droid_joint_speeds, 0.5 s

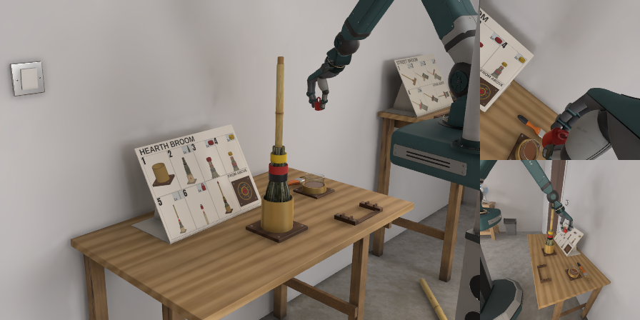R joints 8 28 109 5 -8, 632 -65 362, 0 -8 -100, 100 -3 1, 19, tips 15 27 124, 21 62 126, 4 61 125. Torso joints 739. Base. Camera -625 1170 719, 77 -56 -30, -59 -81 0

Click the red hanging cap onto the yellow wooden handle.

[-0.30, -0.48, -0.04, 0.53, 0.01, 0.95, 0.000, 0.000, 0.000, 0.000, 0.000, 0.000, 0.000, 0.000, 0.000, 0.000, 0.000, 0.000, 0.000]
